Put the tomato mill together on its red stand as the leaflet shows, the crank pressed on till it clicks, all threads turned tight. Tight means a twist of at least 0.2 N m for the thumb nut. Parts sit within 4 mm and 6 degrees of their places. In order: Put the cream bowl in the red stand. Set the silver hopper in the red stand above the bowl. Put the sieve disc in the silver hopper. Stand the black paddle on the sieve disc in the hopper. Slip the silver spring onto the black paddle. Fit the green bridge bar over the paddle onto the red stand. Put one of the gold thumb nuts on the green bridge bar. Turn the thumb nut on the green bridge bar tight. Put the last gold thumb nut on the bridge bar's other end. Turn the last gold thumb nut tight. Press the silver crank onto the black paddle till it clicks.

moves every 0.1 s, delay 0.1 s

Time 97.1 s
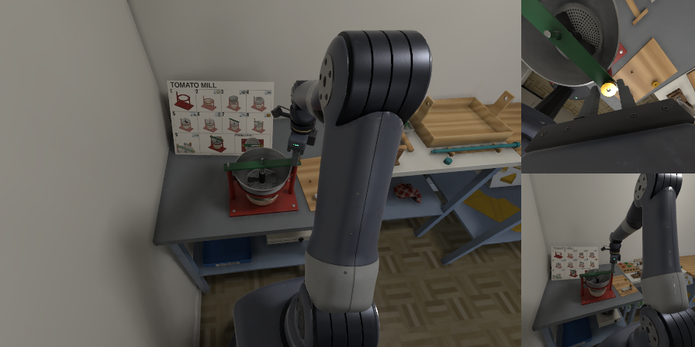C551 R530644385500600500514500599034e531537317 E488551

R500499499500443500500
R500499500500443500500
R500500499500442500500
R501500499500443500500
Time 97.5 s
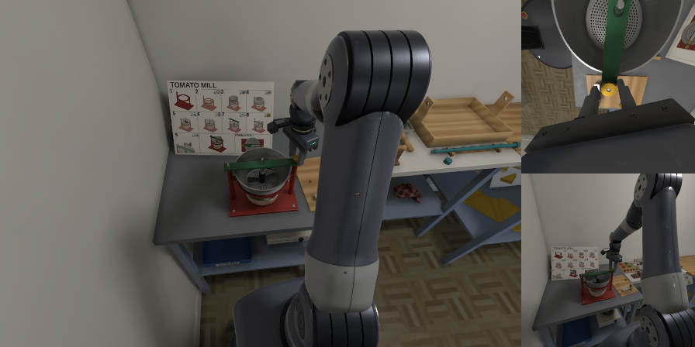C551 R530644385500600500434500575034e531537317 E488551

R501499499500443501500
R500499500500444501500
R500500500500442500500
R500500499500443500500
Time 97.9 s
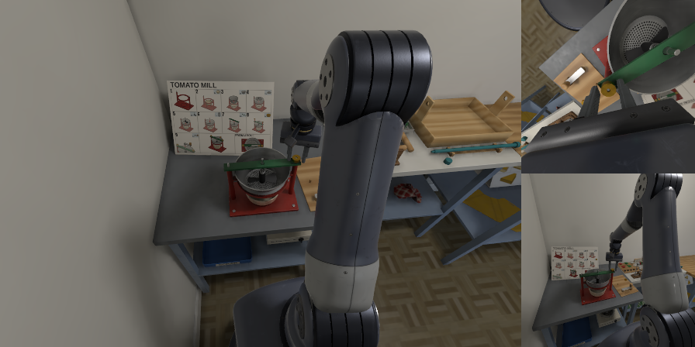C551 R530644385500600500400500500034e531537317 E488551

R501499499500443500500
R501499499500443500500
R500500499500443500500
R500500499500442500500
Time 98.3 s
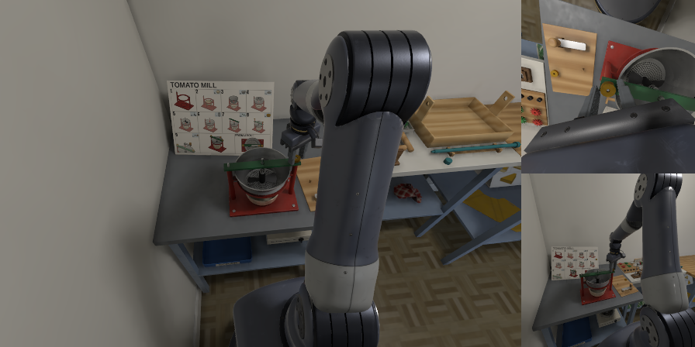C551 R530644385500600500435500424034e531537317 E488551

R500499500500447500466
R501499500500468500500
hold
hold
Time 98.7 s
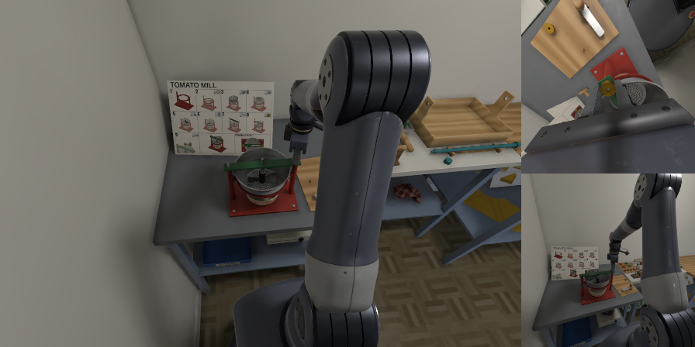C551 R530644385501600500480500402026e531537317 E488551

hold
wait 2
R500500498500522500500
R500500498500543500500
R500500498500550500500
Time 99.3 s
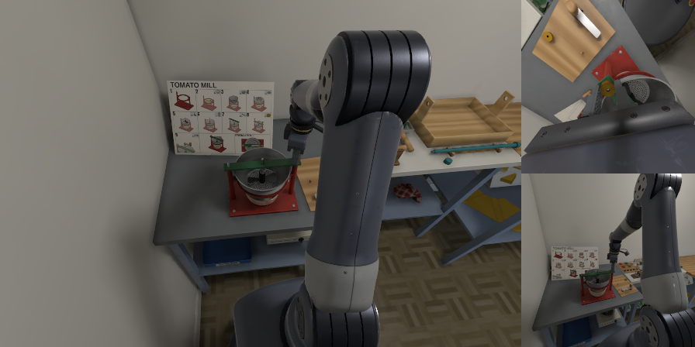C551 R530644385500600500451500413025e531537317 E488551

R500500498500551500500
R501500498500551500500
R501500498500551500500
R501500498500552500500
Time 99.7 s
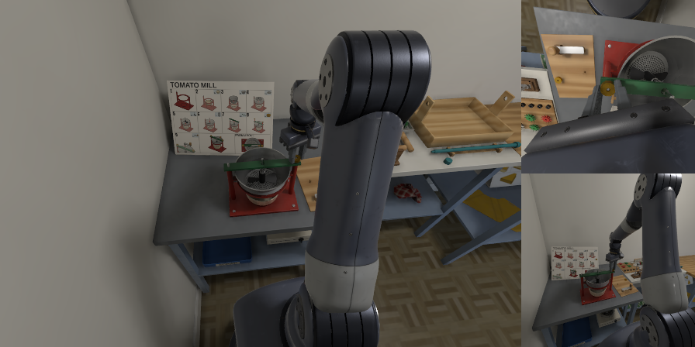C551 R530644385500600500404500470025e531537317 E488551

R500500498500551500500
R500500498500552500500
R500500498500552500500
R500500498500552500500
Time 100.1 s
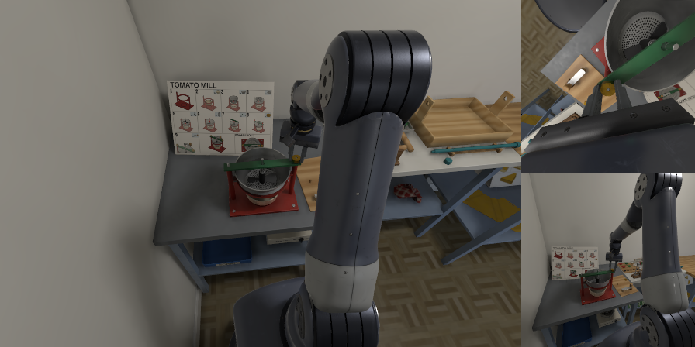C551 R530644385500600500411500545025e531537317 E488551

R500500498500550500500
R500500498499542500500
R500500498499533500500
R500500498500530500500
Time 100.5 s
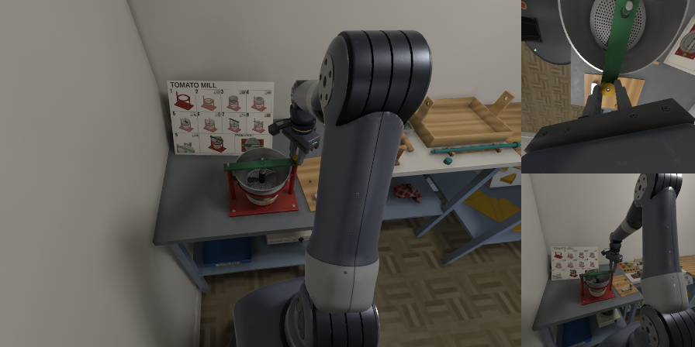C551 R530644385500600500453500588025e531537317 E488551

R500500498500528500500
R500500498499523500500
R500500498499518500500
R500500498500515500500
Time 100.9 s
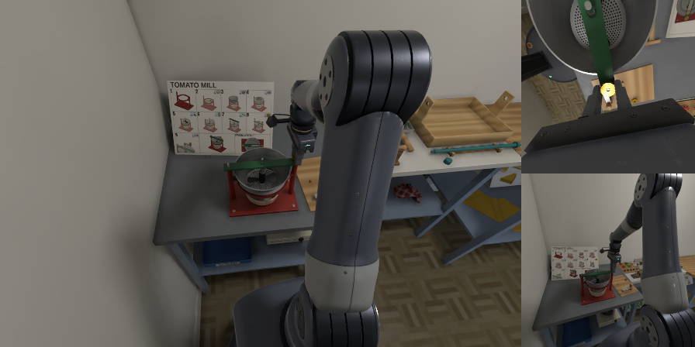C551 R530644385500600500486500599025e531537317 E488551

R500500498500515500500
R500500498500515500500
R500500498499516500500
R500499498499516500500
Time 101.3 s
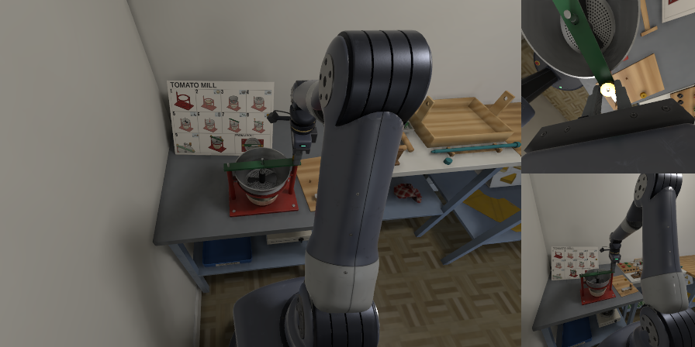C551 R530644385500600500509500600025e531537317 E488551

R500499498500515500500
R500499498500515500500
R500499498500515500500
R501499498499515500500
